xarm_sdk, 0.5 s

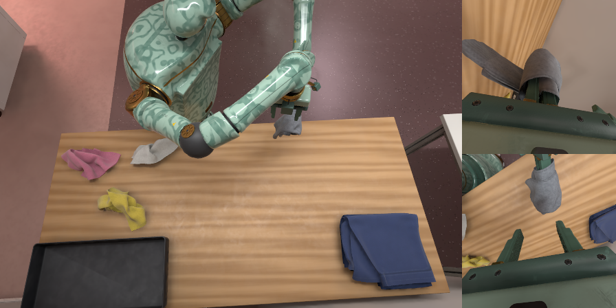R 504 -67 399, 8 3 -100, 94 32 8, 60. L 525 3 276, 31 -82 -48, 39 -35 85, 3. Base. Camera 559 -502 1108, -18 31 -93, 87 49 0
right.set_servo_cartesian([504.0, -67.1, 399.2, 175.3, -0.2, 108.7])
right.set_gripper_position(466)
left.set_servo_cartesian([524.8, 3.4, 276.1, 119.3, 12.3, 27.7])
left.set_gripper_position(25)
base.move(0.0, 0.0, 0.0)

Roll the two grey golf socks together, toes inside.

right.set_servo_cartesian([504.1, -66.9, 399.2, 175.3, -0.2, 108.7])
left.set_servo_cartesian([526.1, 3.5, 277.2, 116.1, 29.2, 36.2])
left.set_gripper_position(0)
